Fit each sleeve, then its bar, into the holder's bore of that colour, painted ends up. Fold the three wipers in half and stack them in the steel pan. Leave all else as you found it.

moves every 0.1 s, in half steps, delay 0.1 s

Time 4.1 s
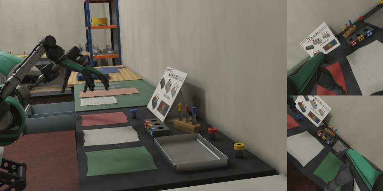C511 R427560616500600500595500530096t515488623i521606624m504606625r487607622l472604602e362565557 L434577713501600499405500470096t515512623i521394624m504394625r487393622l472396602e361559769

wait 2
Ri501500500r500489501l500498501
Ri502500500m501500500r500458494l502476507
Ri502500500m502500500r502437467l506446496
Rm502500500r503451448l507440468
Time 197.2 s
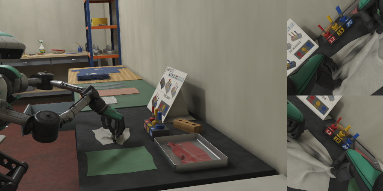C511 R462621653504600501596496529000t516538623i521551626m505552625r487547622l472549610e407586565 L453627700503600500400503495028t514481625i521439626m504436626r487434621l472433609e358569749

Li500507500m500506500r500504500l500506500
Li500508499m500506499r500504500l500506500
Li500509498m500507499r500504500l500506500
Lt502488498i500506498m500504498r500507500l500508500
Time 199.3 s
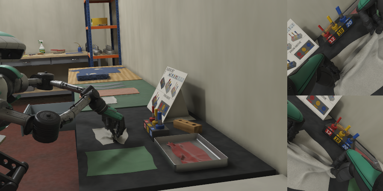C511 R463621653503600501596496529000t516538623i521551626m505552625r487547622l472549610e407586565 L453627700504600500400504495000t515467624i522454624m503453624r487453621l473451609e358569749

R500498500 L499474502
R500494500 L500466500
R500486500 L501458498
R498472499 L501454498
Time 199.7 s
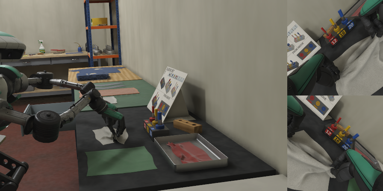C511 R463620653504600501596496529000t516538623i521551626m505552625r487547622l472549610e407586566 L453621701504600500400504495000t515467624i522454624m503453625r487453621l473451609e357568749

R498462499 L500456500
R500466500 L500466500
R500478500 L500480500
L500492500
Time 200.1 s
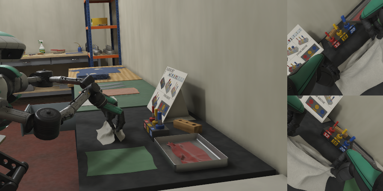C511 R463614653504600501596496529000t516538623i521551626m505552625r487547622l472549610e407583566 L453614700504600500400504495000t515467624i522454624m503453625r487453621l473451609e357566749

hold
R500500500 L500498500
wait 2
R496492499 L496494499
R492484500501498498500 L492486498501500498500
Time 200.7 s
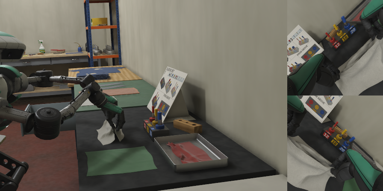C511 R463614653504600501596496529000t516538623i521551626m505552625r487547622l472549610e408583566 L453613700504600500400504495000t515467624i522454624m503453625r487453621l473451609e357566749

R484464499502496494500 L484466497500502494500
R475446499502494492500 L474446495500504492500
R467426499503492490500e504474480 L466428494501504490500
R461418499505490489500e506470481 L460418493501504490500
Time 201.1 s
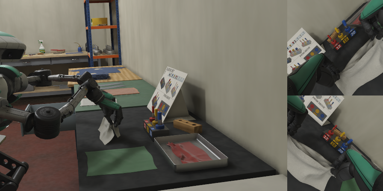C511 R460607653507600502595493531000t516538623i521551626m505552625r487547622l472549610e408581564 L450607700507600500400507496000t515467624i522454624m503453625r487453621l473451609e354564751

R459418498505490489500 L462418493501504490500
R463426498503492490500 L464428494501504490500
R473442500502494492500 L474446497500502492500e475482507
R483464501501496496500 L482464497499502496500
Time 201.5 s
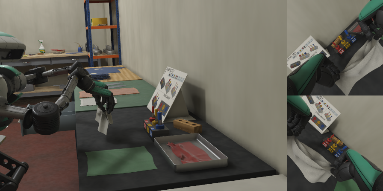C511 R452591653514599506592485537000t516538623i521551626m505552625r487547622l472549610e409576561 L443591698515599501401515499000t515467624i522454624m503453625r487453621l473451609e348561753

R492482500 L492480498
hold
R500498500 L500498500500500500500
L500500500
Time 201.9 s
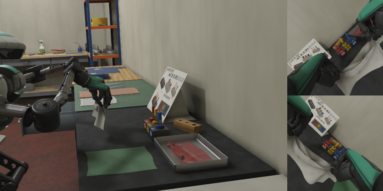C511 R450586653516598507591483538000t516538623i521551626m505552625r487547622l472549610e409574560 L441586698517599500401517500000t515467624i522454624m503453625r487453621l473451609e346559754

hold
hold
hold
hold
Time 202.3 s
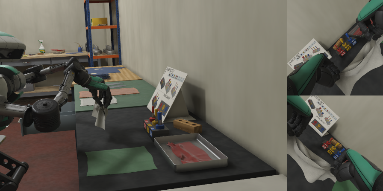C511 R450586653516599507591483538000t516538623i521551626m505552625r487547622l472549610e409574561 L441586698517599500401517500000t515467624i522454624m503453625r487453621l473451609e346559754

hold
hold
hold
B502499500
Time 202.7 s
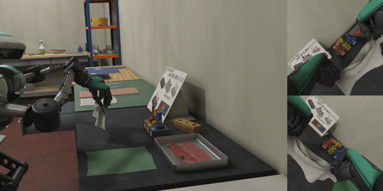C511 R450586653516599507591483538000t516538623i521551626m505552625r487547622l472549610e409574561 L441586698517599500401517500000t515467624i522454624m503453625r487453621l473451609e346559754

B507497498
B514494497
B521491495
B527488494
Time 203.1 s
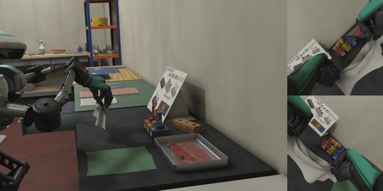C511 R453586651516598507591483538000t516538623i521551626m505552625r487547622l472549610e413574558 L444586696517598500402517500000t515467624i522454624m503453625r487453621l473451609e352559752

B531485493
B534484493
B537483492
B539482491
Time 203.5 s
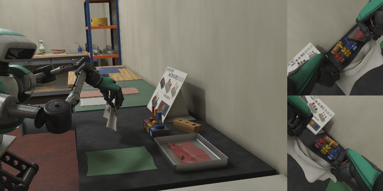C511 R468586643516599506592483536000t516538623i521551626m505552625r487547622l472549610e426574551 L459586689517599500402517502000t515467624i522454624m503453625r487453621l473451609e368559746

B540482491
B539482491
B537483492
B533484492
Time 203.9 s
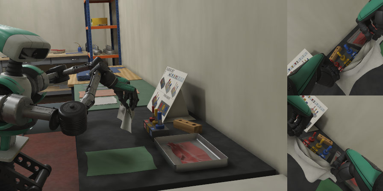C511 R485586634516599506593483533000t516538623i521551626m505552625r487547622l472549610e441574543 L478586679517599499402517505000t515467624i522454624m503453625r487453621l473451609e388559739

B530486493
B525489494
B520491496
B513494497
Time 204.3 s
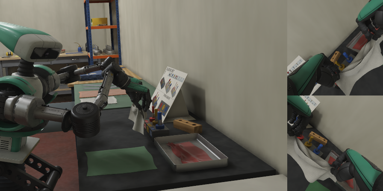C511 R496586627516599506593483532000t516538623i521551626m505552625r487547622l472549610e449574538 L490586673517599499402517506000t515467624i522454624m503453625r487453621l473451609e399559735

B507497499
hold
hold
hold
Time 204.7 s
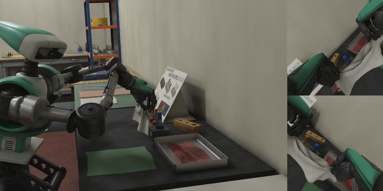C511 R500586625516599506593483531000t516538623i521551626m505552625r487547622l472549610e452574536 L494586671517599499402517507000t515467624i522454624m503453625r487453621l473451609e403559733

hold
hold
hold
hold
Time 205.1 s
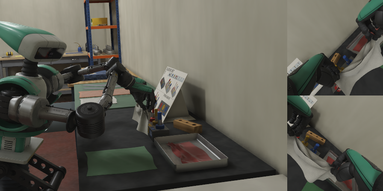C511 R500586625516599506593483531000t516538623i521551626m505552625r487547622l472549610e452574536 L494586671517599499402517507000t515467624i522454624m503453625r487453621l473451609e403559733

hold
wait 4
R501488498501500498500 L501488498501500498500
R504472495502500494500 L504474495499500496500
R509446490503500490500 L509448490499500489500
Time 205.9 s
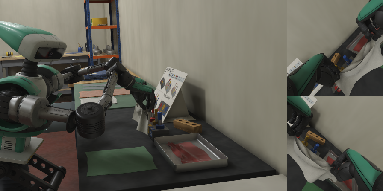C511 R500586625517598506593483532000t516538623i521551626m505552625r487547622l472549610e452574536 L494586671517598499402517507000t515467624i522454624m503453625r487453621l473451609e403559733

R515426486504500487500 L512428487500500485500
R520408481507500483500 L518410482499500483500
R524406476507498483500 L523406478499500483500
R537422465504498485500 L537420467499498483500
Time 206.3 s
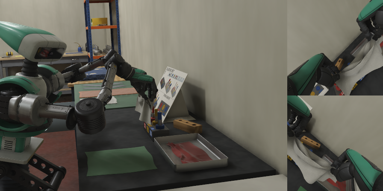C511 R503569622527596509591472531000t516538623i521551626m505552625r487547622l472549610e452568534 L497570668528596498404528506000t515467624i522454624m503453625r487453621l473451609e408556731

R555444454503498488500e493478473 L551442454500498487500e562476466
R571472442 L567472442e574480455
R580490434 L578488433m502512493e581482442
R582500432 L581500430501498498500e582488434
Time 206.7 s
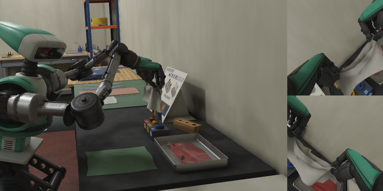C511 R513560614532594511589466531000t516538623i521551626m505551625r487547622l472549610e451565530 L506559660534594498406534505000t515467624i522454624m503453625r487453621l473451609e418553725

R583498430501498498500 L581500430e575486430
R582498432 L581500430
R583500430 L581500430499498498500
R582500432500498500500 L580502432
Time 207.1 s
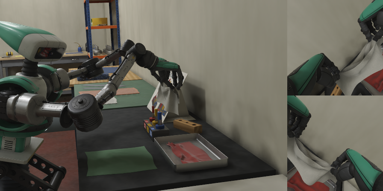C511 R530559600532594512588466532000t516538623i521551626m505551625r487547622l472549610e450565526 L523559646534594499406534505000t515467624i522454624m504453626r487453621l473451609e433550711

R582500432 L582502432500498500500
R582500434 L582504432500498500500
R581506436501500496500 L582508434501498496500
R577524450503498490500 L575528449500498487500e527508429
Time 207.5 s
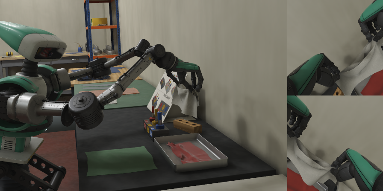C511 R547560586531594512588466533000t516538623i521551626m505551625r487547622l472549610e450563528 L540559632533594499406533503000t515467624i522454624m504453626r487453621l473451609e445548693

R571548464506500481500 L570550468500498479500e517522457
R560572486510500474500 L561574491498500472500
R552586501511500470500 L553588503497500468500i496521489
R543590508511500470500 L545592509497500466500
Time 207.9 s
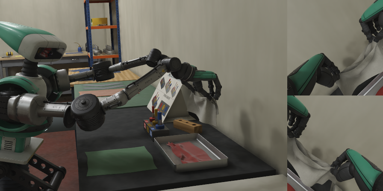C511 R562568579541590516584456533000t516538623i521551626m505551625r487547622l472549610e451568530 L554568624544590499410544502000t515467624i522454624m504453626r487453621l473451609e449552682

R537582509510500472500e491554504 L537582509498500470500
R527560506508500479500 L527558506500500479500
R518536503506500487500 L517536505500500485500
R506514502502500492500 L506516502
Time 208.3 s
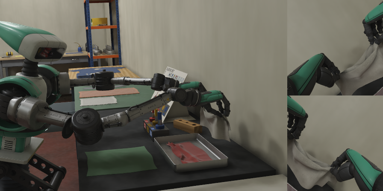C511 R571584580556580522574440529000t516538623i521551626m505551625r487547622l472549610e449578531 L563584626560580499420560502000t515467624i521454624m504453626r487453621l473451609e449564683

R502504501
hold
L500500500
hold
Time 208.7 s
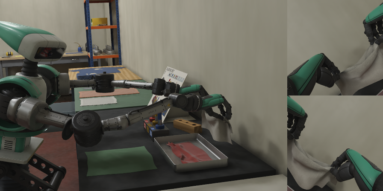C511 R572586580559578523572437529000t516538623i521551626m505551625r487547622l472549610e449580532 L564586626563578499422563502000t515467624i521454624m504453626r487453621l473451609e449566683

hold
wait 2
R498496501
hold
R500498500
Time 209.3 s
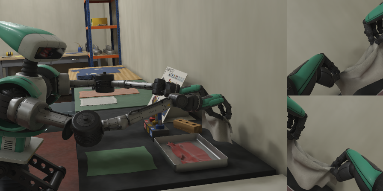C511 R572586581559578523572437529000t516538623i521551626m505551625r487547622l472549610e449580532 L564586626563578499422563502000t515467624i521454624m504453626r487453621l473451609e449566682

hold
hold
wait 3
R500510500501502498500 L501510502501500498500
R504526501 L503526505499498498500
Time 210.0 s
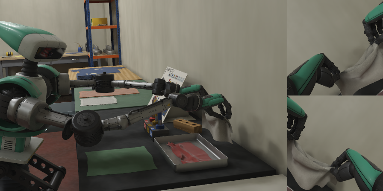C511 R572586581559578523572437529000t516538623i521551626m505551625r487547622l472549610e449580532 L564586626563578499422563502000t515467624i521454624m504453626r487453621l473451609e449566682

R508548502503504497500 L506548508499496496500
R508560502503506497500 L506558508499494496500e500528492
R496558499501506498500 L496558505501494498500e499522498
R482544497497506503500 L483544501501494504500
